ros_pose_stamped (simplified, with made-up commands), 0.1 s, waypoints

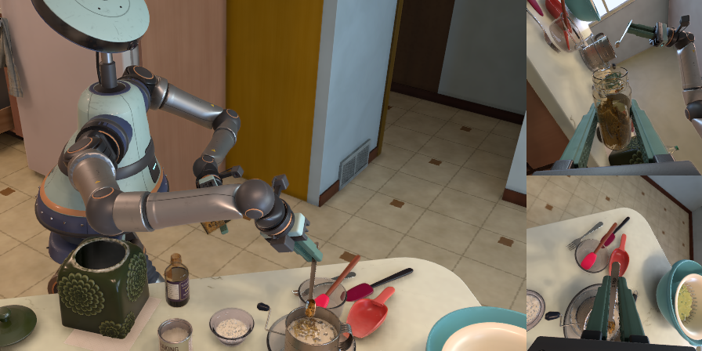R 555 -460 226, 50 37 -78, 86 -34 39, 10. L 343 -209 121, 29 -95 -9, -32 -18 93, 44. Camera 483 -1457 982, -3 86 -50, 100 5 4
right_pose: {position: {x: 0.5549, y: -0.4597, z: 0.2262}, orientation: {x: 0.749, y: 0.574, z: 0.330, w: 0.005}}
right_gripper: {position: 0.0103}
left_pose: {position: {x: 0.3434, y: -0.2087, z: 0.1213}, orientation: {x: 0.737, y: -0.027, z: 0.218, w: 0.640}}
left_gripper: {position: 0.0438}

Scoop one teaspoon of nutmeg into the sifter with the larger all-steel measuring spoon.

right_pose: {position: {x: 0.5433, y: -0.4747, z: 0.2409}, orientation: {x: 0.722, y: 0.513, z: 0.464, w: -0.009}}
right_gripper: {position: 0.0000}
left_pose: {position: {x: 0.3438, y: -0.2094, z: 0.1216}, orientation: {x: 0.735, y: -0.029, z: 0.219, w: 0.641}}
left_gripper: {position: 0.0342}
